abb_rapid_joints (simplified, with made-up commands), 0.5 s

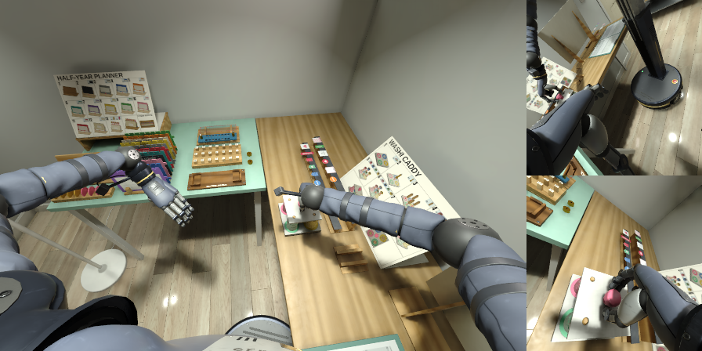R joints 60 19 -96 80 24 -61 84, 576 -43 121, -1 -1 -100, 100 0 -1, 37, tips 15 20 124, 24 72 125, 6 73 125, -10 41 66, -21 40 59. L joints 54 68 -81 76 120 -76 -117, 409 408 170, 0 0 -100, 38 92 0, 96, tips 15 34 108, 21 -127 110, 4 -128 111, -12 -128 107, -30 -123 86. Torso joints 911. Base. Head 12 50. Camera 126 17 798, 63 13 -77, 21 -98 0
T_ROB_R: MoveAbsJ [59.9,19.4,-96.3,80.3,24.2,-61.2,83.8], v10, fine, tool0;
T_ROB_R: g_MoveTo 37.1;
T_ROB_R: Set_thumb [15.2,20.4,124.4];
T_ROB_R: Set_index [24.0,72.3,125.1];
T_ROB_R: Set_middle [6.4,72.6,125.4];
T_ROB_R: Set_ring [-9.8,40.7,66.1];
T_ROB_R: Set_little [-21.4,39.6,58.9];
T_ROB_L: MoveAbsJ [54.0,67.7,-81.4,76.1,119.7,-75.8,-116.9], v10, fine, tool0;
T_ROB_L: g_MoveTo 96.0;
T_ROB_L: Set_thumb [15.1,33.9,108.5];
T_ROB_L: Set_index [21.2,-126.6,109.5];
T_ROB_L: Set_middle [3.9,-128.0,110.9];
T_ROB_L: Set_ring [-12.3,-127.8,106.8];
T_ROB_L: Set_little [-29.9,-122.6,86.5];
Set_torso [911.2];
Set_base [0.0,0.0,0.0];
Set_head [11.9,50.0];

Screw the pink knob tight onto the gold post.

T_ROB_R: MoveAbsJ [73.5,22.6,-115.8,75.5,58.4,-21.2,33.2], v200, fine, tool0;
T_ROB_R: g_MoveTo 36.9;
T_ROB_R: Set_thumb [15.1,20.5,124.4];
T_ROB_R: Set_index [23.8,71.5,125.1];
T_ROB_R: Set_middle [6.4,72.3,125.3];
T_ROB_R: Set_ring [-9.8,40.7,66.2];
T_ROB_R: Set_little [-20.8,38.6,59.8];
T_ROB_L: MoveAbsJ [53.9,67.7,-81.4,76.0,119.6,-75.8,-117.0], v10, fine, tool0;
T_ROB_L: Set_thumb [15.1,34.1,109.3];
T_ROB_L: Set_index [21.3,-127.3,109.8];
T_ROB_L: Set_middle [4.0,-128.1,111.1];
T_ROB_L: Set_ring [-12.2,-128.6,107.2];
T_ROB_L: Set_little [-29.4,-122.6,86.5];
